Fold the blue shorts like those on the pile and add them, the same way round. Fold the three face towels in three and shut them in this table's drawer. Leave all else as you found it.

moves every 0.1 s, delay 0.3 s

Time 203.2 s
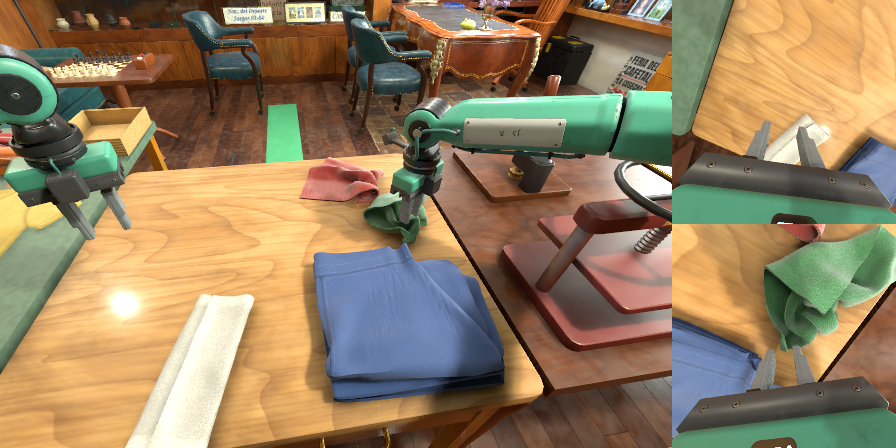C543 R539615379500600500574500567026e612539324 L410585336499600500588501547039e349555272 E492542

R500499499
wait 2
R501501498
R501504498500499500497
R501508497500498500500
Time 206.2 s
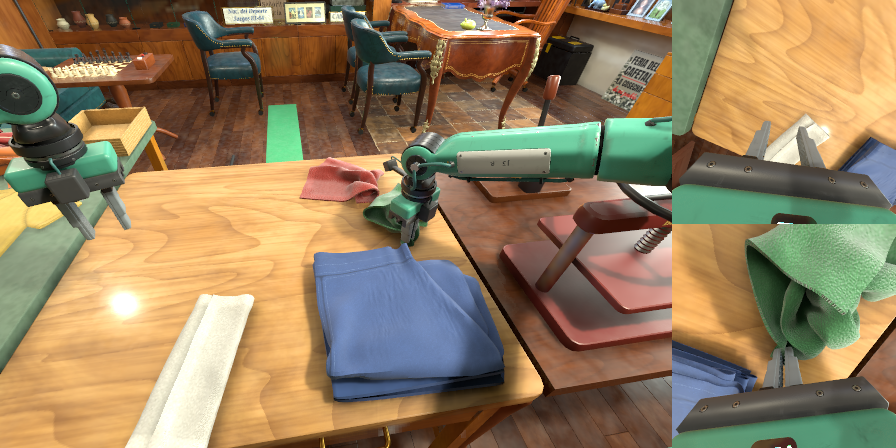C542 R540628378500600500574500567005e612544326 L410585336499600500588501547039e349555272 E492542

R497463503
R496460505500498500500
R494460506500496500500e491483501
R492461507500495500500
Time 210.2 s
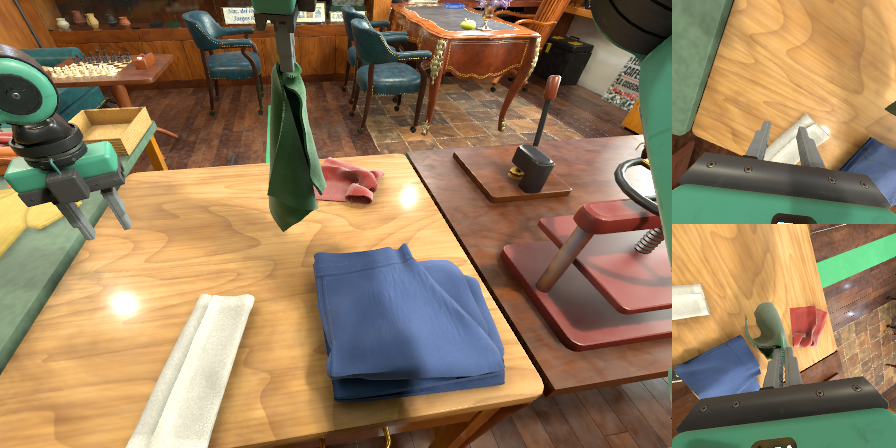C543 R480535378496594534505467594004e567502323 L410585336499600500588500547039e350555272 E492542

hold
hold
hold
E504495
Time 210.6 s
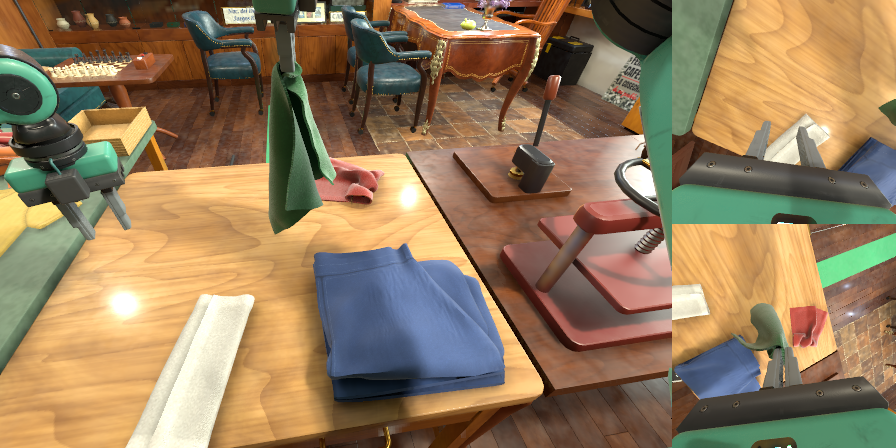C543 R480535378496594534505467594004e567502323 L410585336499600500588500547039e350555272 E492542

E516480
E529463
E534457
E525468
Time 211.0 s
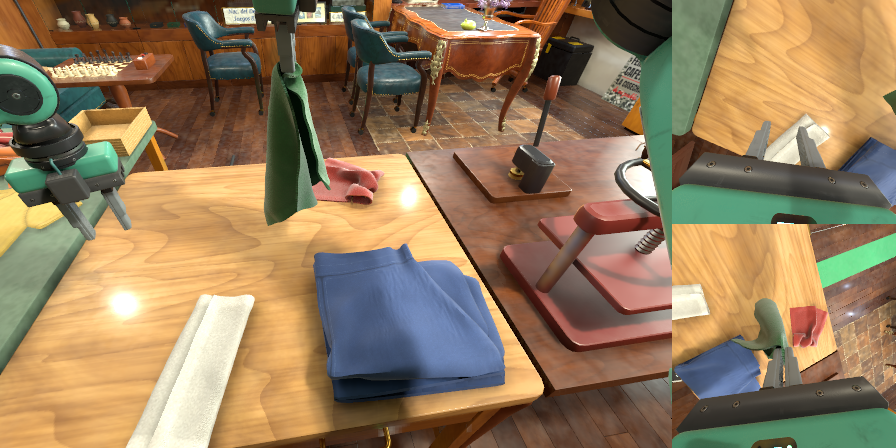C542 R481535378496594534506467594004e568503323 L411585337499600500588501547039e350555273 E492541

hold
hold
hold
hold
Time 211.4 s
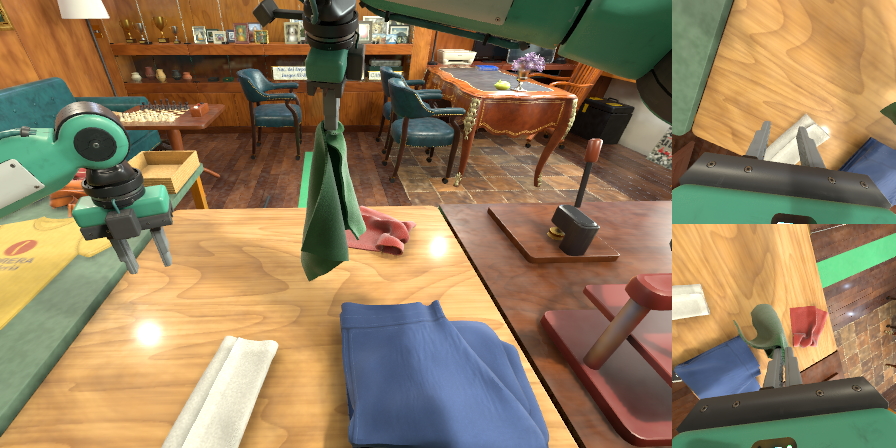C533 R499539378500594534517467593004e578506312 L425588346499600500593500536039e357559289 E499533

hold
hold
hold
hold
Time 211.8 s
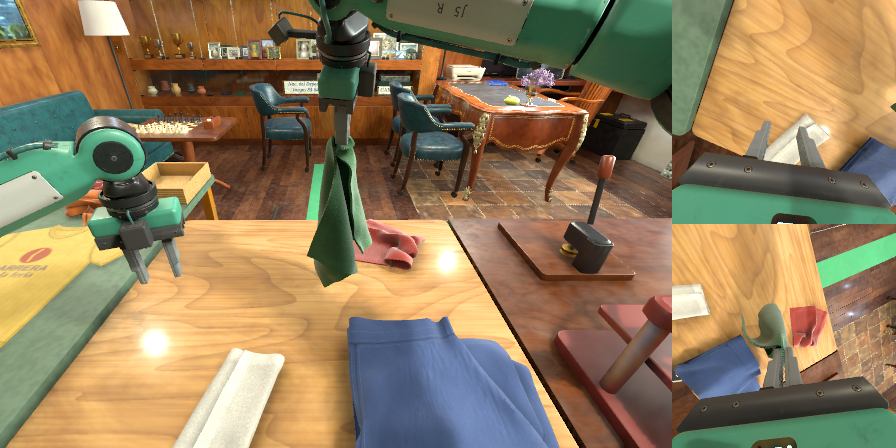C532 R501539378500594534518467593004e579506311 L426589346499600500594500535039e357559290 E500532

hold
hold
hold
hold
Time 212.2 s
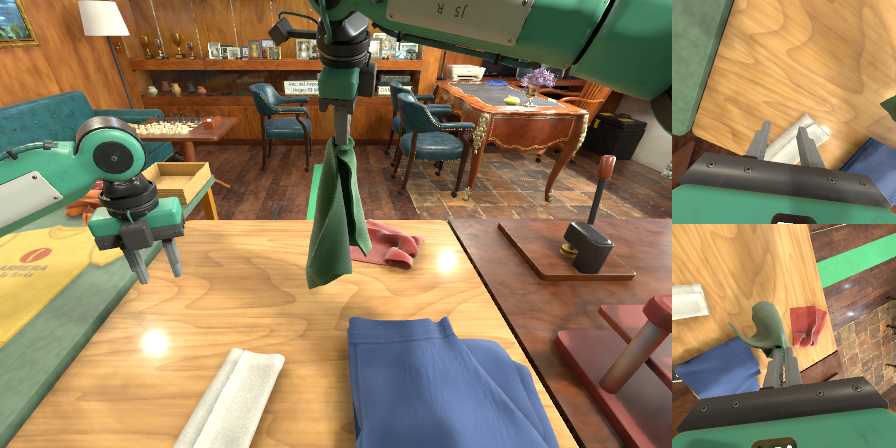C532 R501539378500594534518467593004e579506311 L426589346499600500594500535039e357559291 E500532

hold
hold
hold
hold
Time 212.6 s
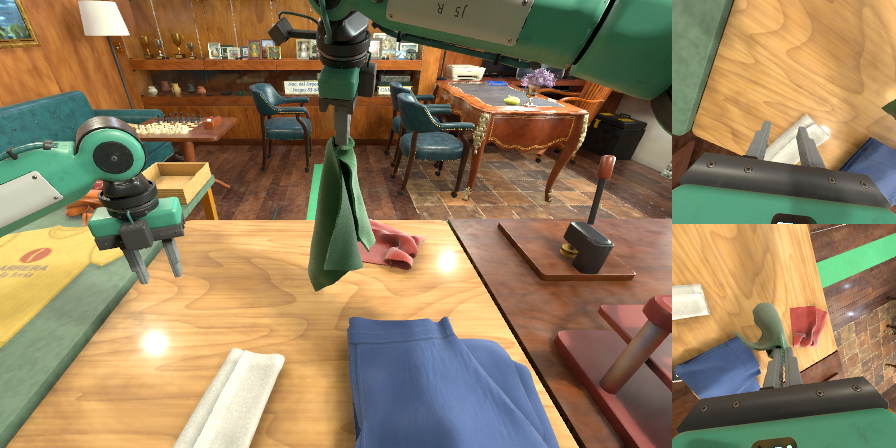C532 R501539378500594534518467593004e579506311 L426589346499600500594500535039e357559290 E500532

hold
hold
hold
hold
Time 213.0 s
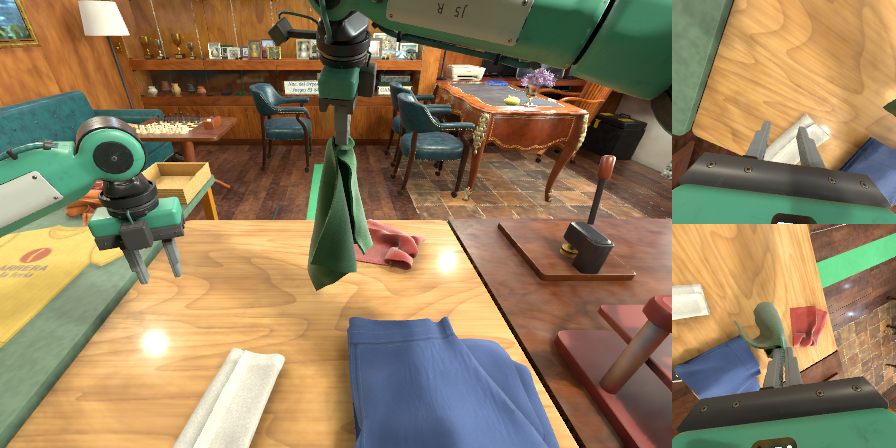C532 R501539378500594534518467593004e579506311 L426589346499600500594500535039e357559290 E500532

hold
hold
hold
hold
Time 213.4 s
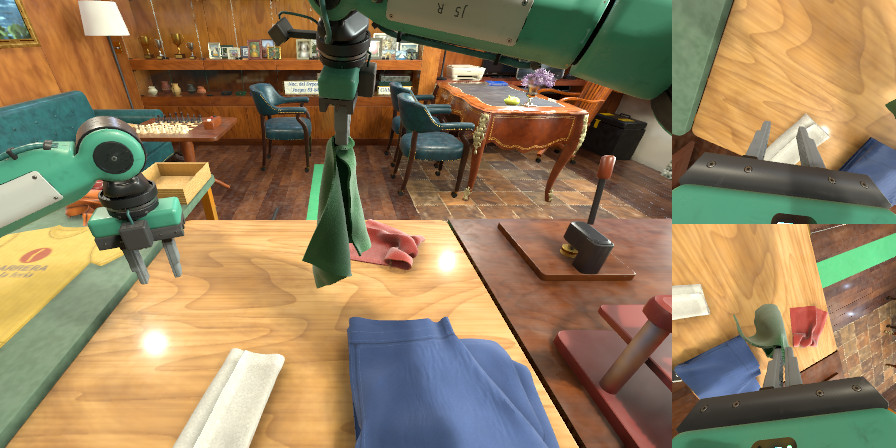C532 R501539378500594534518467593004e579506311 L426589346499600500594500535039e357559290 E500532

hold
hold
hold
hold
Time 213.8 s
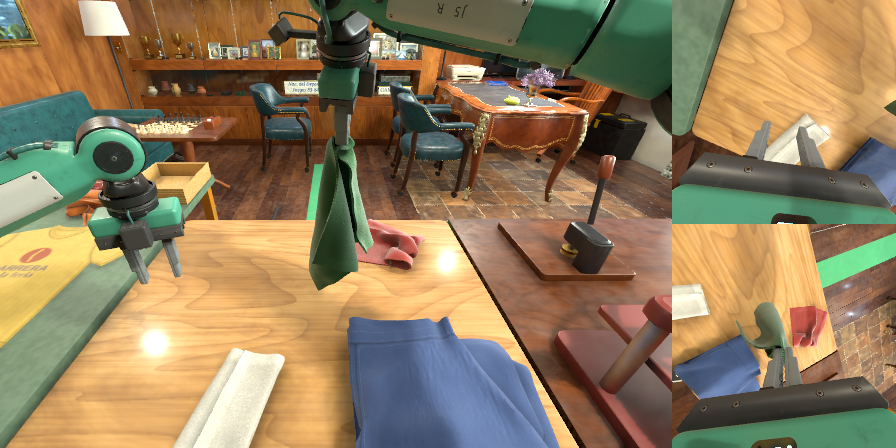C532 R501539378500594534518467593004e579506311 L426589346499600500594500535039e357559290 E500532

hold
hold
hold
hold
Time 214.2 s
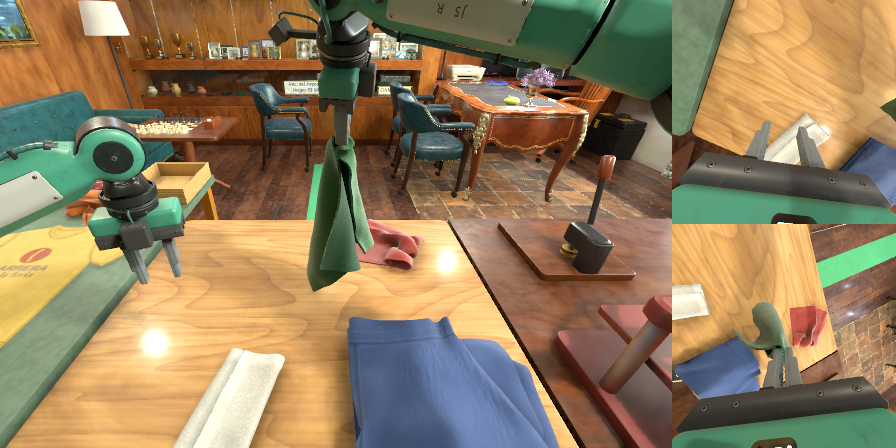C532 R501539378500594534518467593004e579506311 L426589346499600500594500535039e357559290 E500532

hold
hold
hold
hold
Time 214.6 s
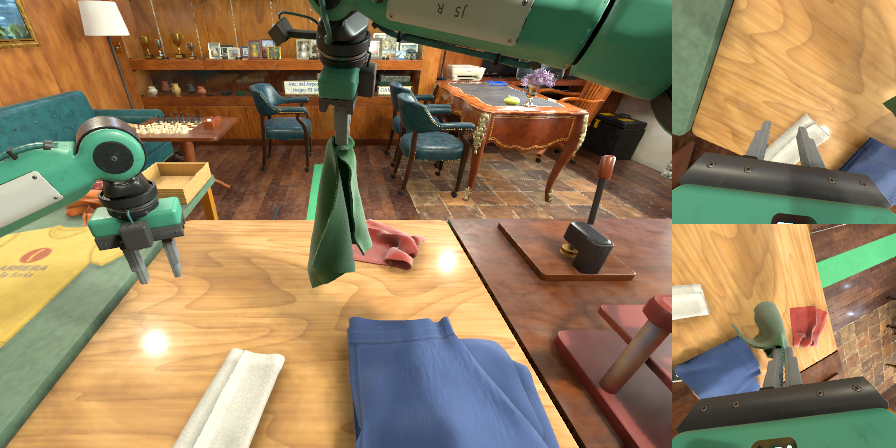C532 R501539378500594534518467593004e579506311 L426589346499600500594500535039e357559290 E500532

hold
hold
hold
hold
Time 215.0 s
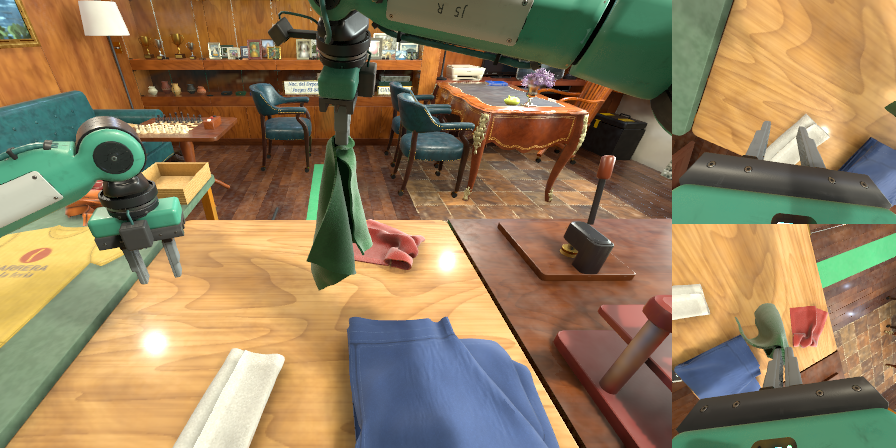C532 R501539378500594534518467593004e579506311 L426589346499600500594500535039e357559291 E500532

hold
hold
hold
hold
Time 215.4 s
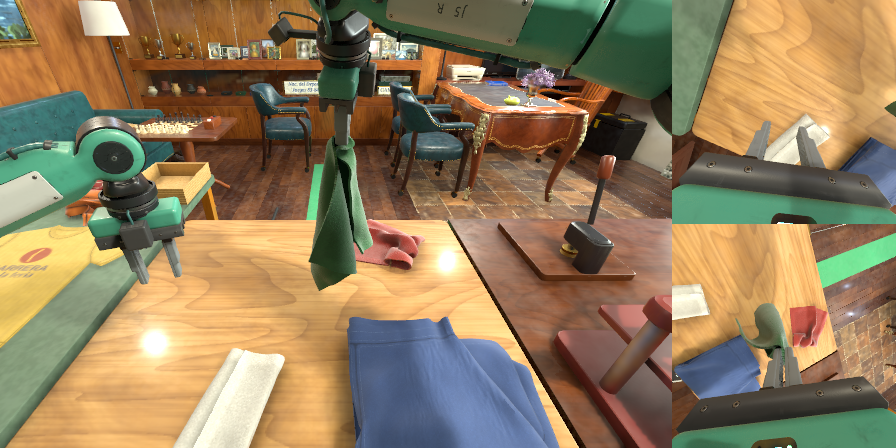C532 R501539378500594534518467593004e579506311 L426589346499600500594500535039e357559290 E500532

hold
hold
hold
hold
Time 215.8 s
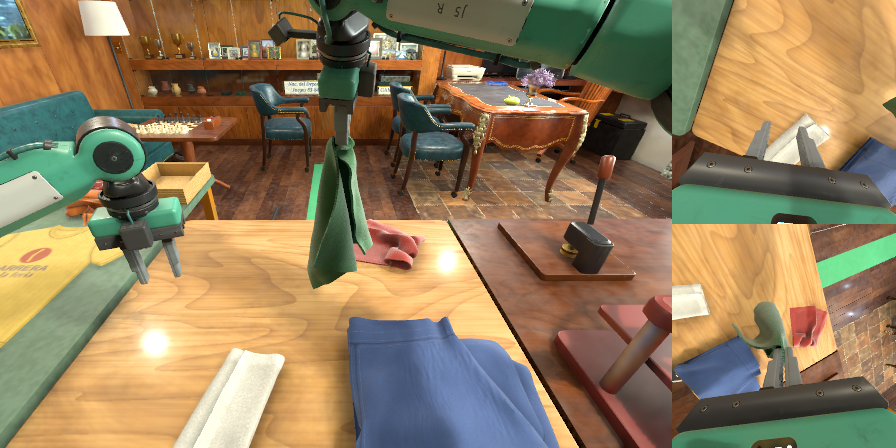C532 R501539378500594534518467593004e579506311 L426589346499600500594500535039e357559290 E500532

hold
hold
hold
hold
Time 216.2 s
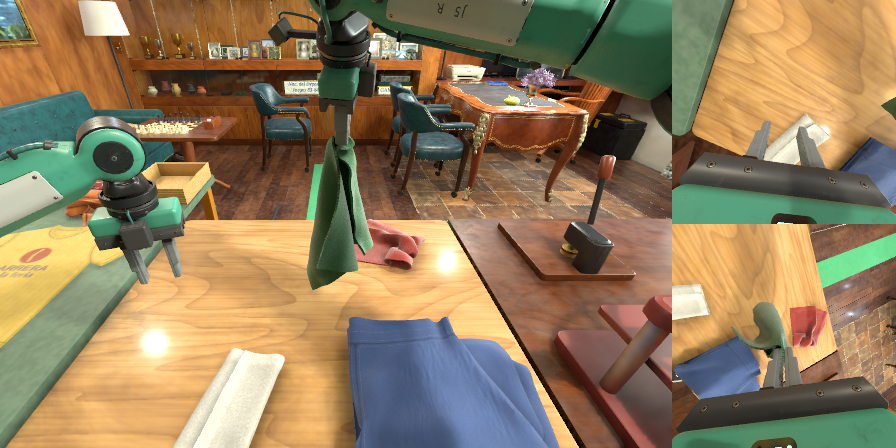C532 R501539378500594534518467593004e579506311 L426589346499600500594500535039e357559291 E500532

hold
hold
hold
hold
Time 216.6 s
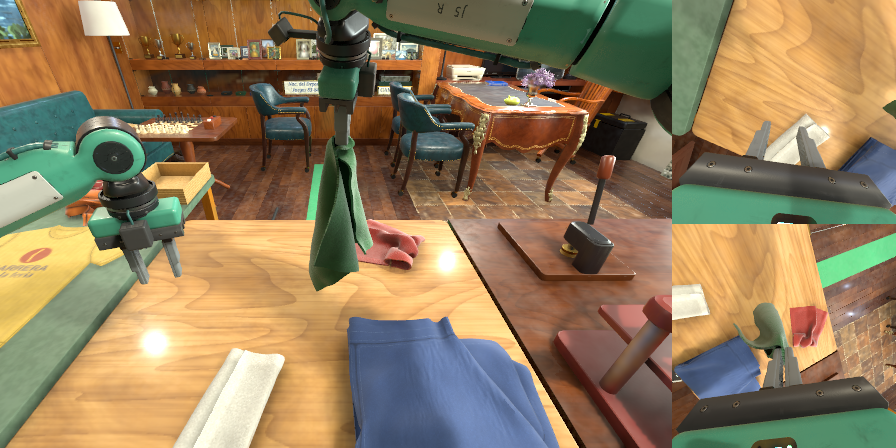C532 R501539378500594534518467593004e579506311 L426589346499600500594500535039e357559290 E500532

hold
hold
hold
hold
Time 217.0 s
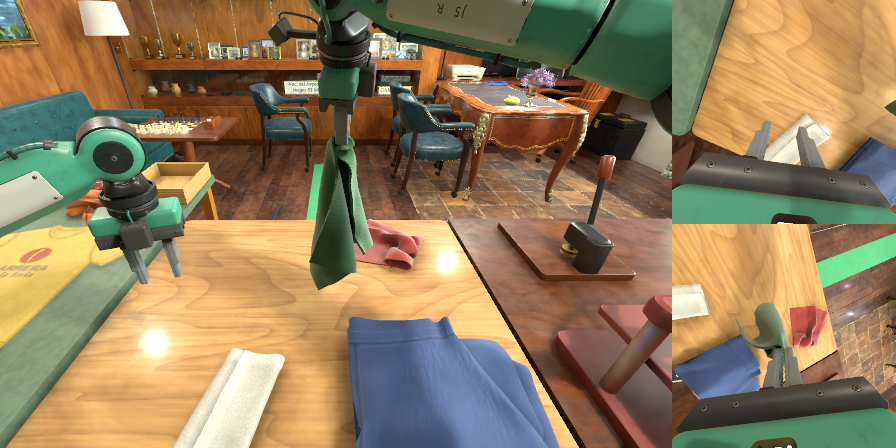C532 R501539378500594534518467593004e579506311 L426589346499600500594500535039e357559290 E500532

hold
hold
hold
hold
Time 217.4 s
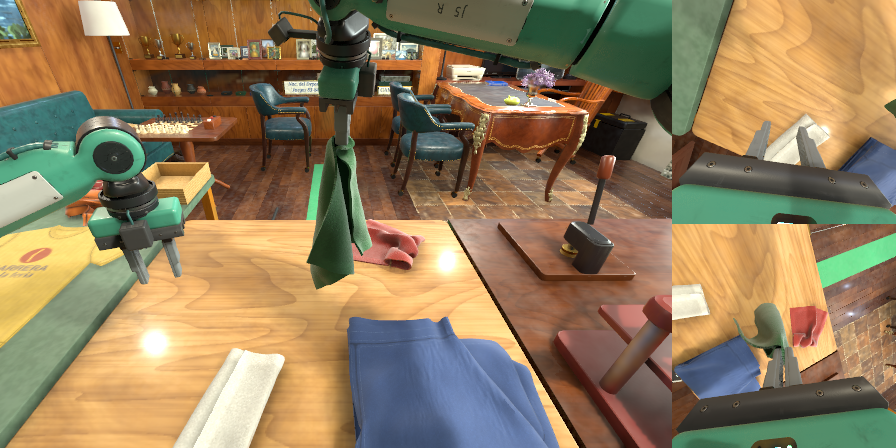C532 R501539378500594534518467593004e579506311 L426589346499600500594500535039e357559290 E500532

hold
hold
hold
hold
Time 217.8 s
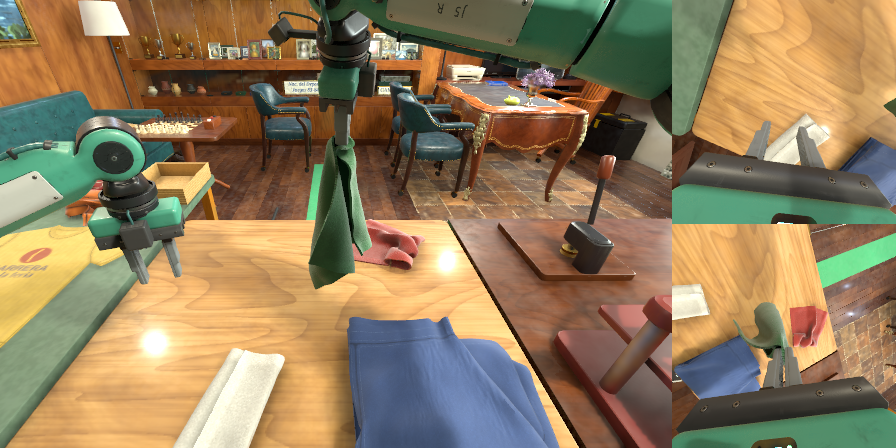C532 R501539378500594534518467593004e579506311 L426589346499600500594500535039e357559290 E500532

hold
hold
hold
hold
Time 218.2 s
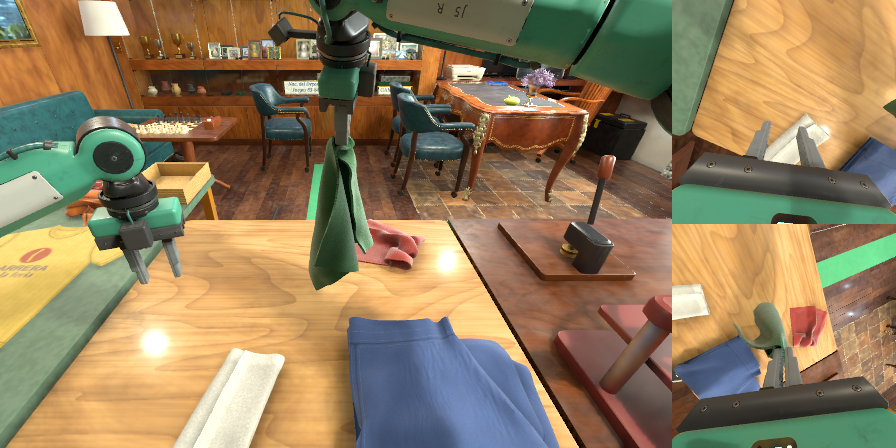C532 R501539378500594534518467593004e579506311 L426589346499600500594500535039e357559290 E500532

R500499499501502501500 L502498500499497497500
R498499499501505502500 L503497501498494494500
R496499499500508503500e493497499 L504497502497491491500
R495498499500510504500 L505497502496489488500
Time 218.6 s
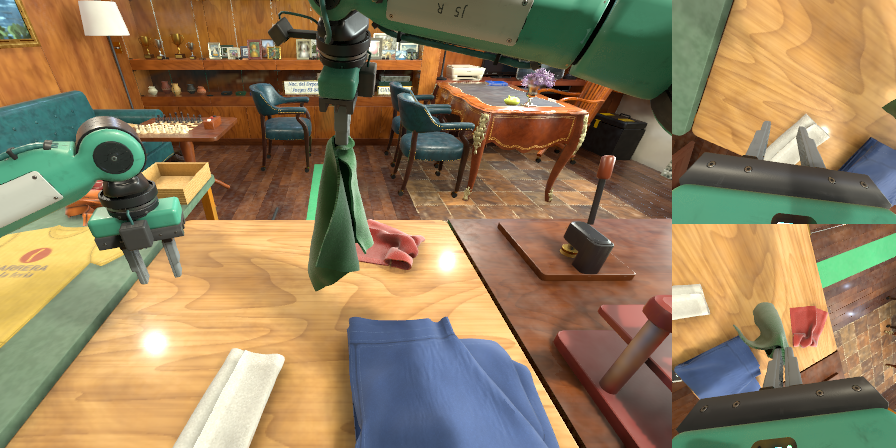C532 R500539378500594534521466592004e579506311 L427588347503600499593498538039e357559290 E500532

R494498498501511504500 L506496503496487486500
R495498498501512504500 L507495504496487486500
R495498499500512505500 L508495504496487486500
R495498499500512505500 L509496504496487486500
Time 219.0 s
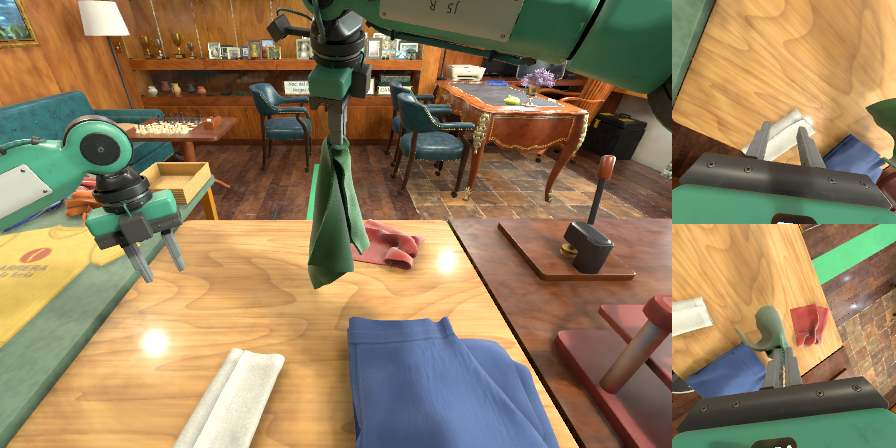C532 R498539377500594534536468588004e577505311 L429587348521598495583485553039e355561288 E500532

R494499499501512504500 L508496504496487486500
R494498499501512504500 L508496504496487486500
R494498499500512505500 L509496504496487486500
R495498499500512505500 L509497505496487487500
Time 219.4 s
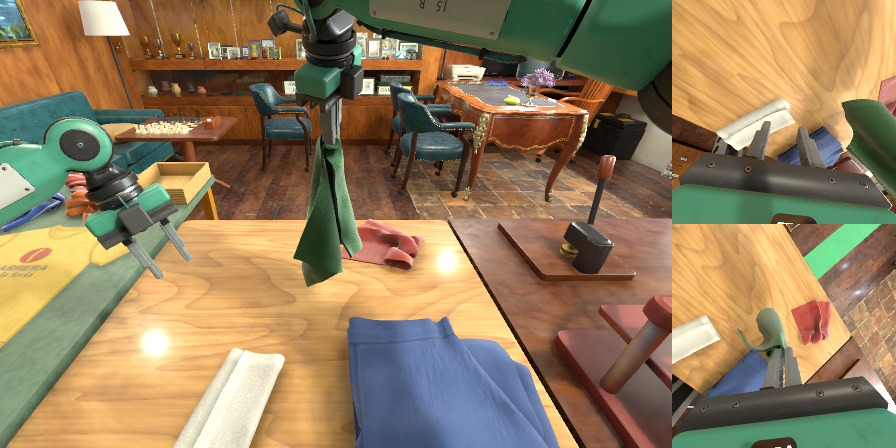C532 R495539378500594534551470581004e574504311 L431586350539592495569474568039e353564285 E500532

R495499499500512505500 L509496505495488487500
R494499498501512504500 L509496504493489486500
R494499498501512504500 L510497503491491486500
R495499499500512505500 L511497503489492486500
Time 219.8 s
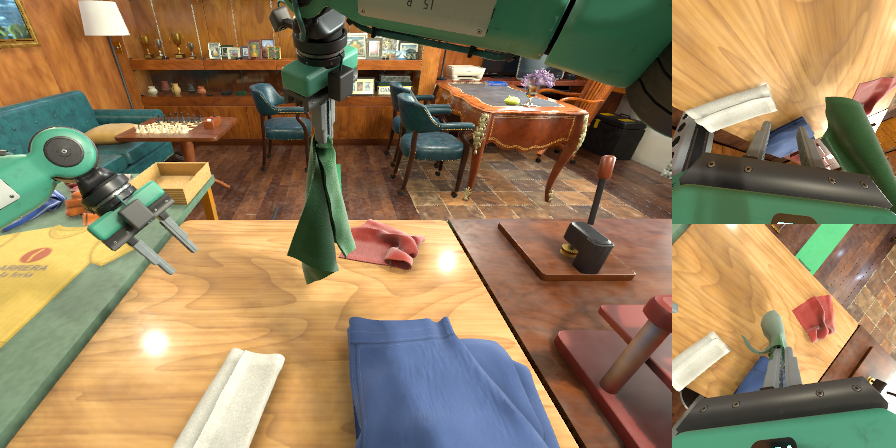C532 R492538378500594534566475571004e571503311 L435585352557582498549468581039e351567282 E500532

R495499500500512505500 L512497504489492486500e501506501
R495500499500512504500 L513497504489492486497
R494499498500512504500 L513496503489492486497
R494499498500513505500 L513497504489492486500
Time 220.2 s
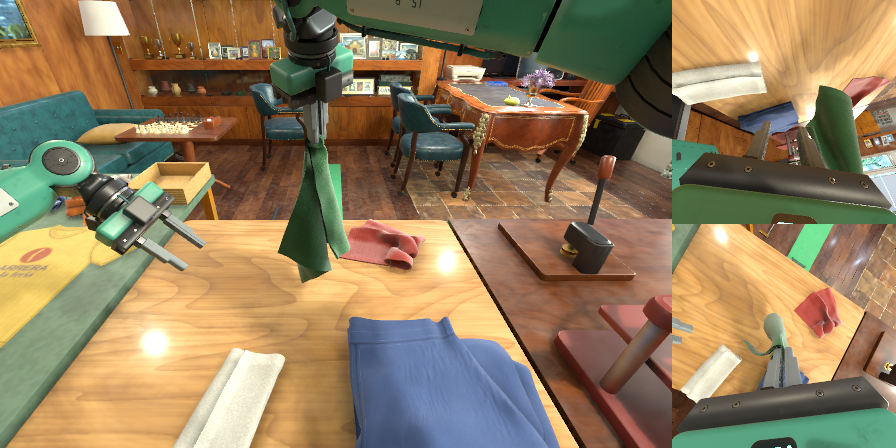C532 R489538378500594534579479558004e569503311 L439584354573568496531473591039e351570281 E500532

R495499499501512505500 L514497504489492486500
R495499499501512504500 L515497504489493486500
R495498499500512504500 L516497505489493486500
R495498499500512504500 L515497505490492487500
